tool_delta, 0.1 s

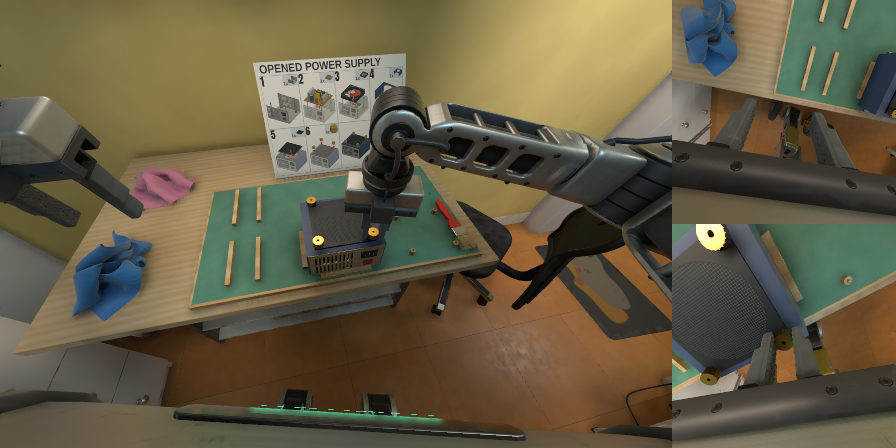R 71 338 253, 0 100 0, 99 0 -10, 20. L -281 197 178, -3 99 16, 98 0 19, 61. Base. Head 3 51. Camera 457, 0 78 63, 100 0 0

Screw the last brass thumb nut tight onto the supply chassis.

R500500500500500518480 L500500500 E500500
